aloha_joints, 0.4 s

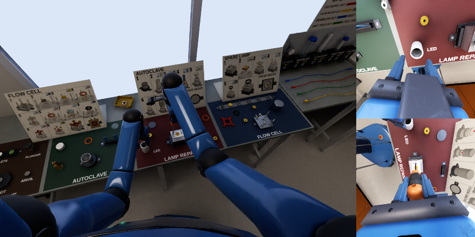R joints -29 37 74 0 -111 98, 567 53 247, 0 0 -100, 93 36 0, 31. L joints 0 10 92 0 -102 -2, 496 214 112, 0 1 -100, -4 -100 -1, 56. Torso joints 845. Base. Camera 102 4 910, 57 3 -82, 6 -100 0
[-0.008, 0.169, 1.606, -0.007, -1.774, -0.038, 0.59, -0.505, 0.642, 1.297, -0.004, -1.938, 1.703, 0.34, 0.845, 0.000, 0.000, 0.000]

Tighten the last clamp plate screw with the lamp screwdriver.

[-0.008, 0.169, 1.606, -0.007, -1.774, -0.038, 0.59, -0.505, 0.652, 1.279, -0.002, -1.928, 0.749, 0.00, 0.845, 0.000, 0.000, 0.000]
